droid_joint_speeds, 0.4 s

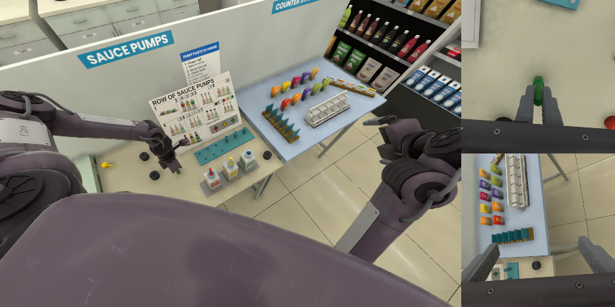R joints 6 -2 9 135 18 -102 23, 494 -289 1192, 64 0 -77, -58 -65 -49, 110. L joints 69 65 -119 92 -42 -10 82, 363 384 830, 0 0 -100, -54 -84 0, 10. Torso joints 886. Base. Camera 118 22 1580, 48 15 -87, 31 -95 0

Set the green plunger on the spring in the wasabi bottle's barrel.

[0.00, 0.00, 0.00, 0.00, 0.00, 0.00, 0.00, 0.00, 0.16, 0.07, 0.06, 0.17, -0.21, -0.04, -0.09, 1.00, 0.000, 0.000, 0.000, 0.000]
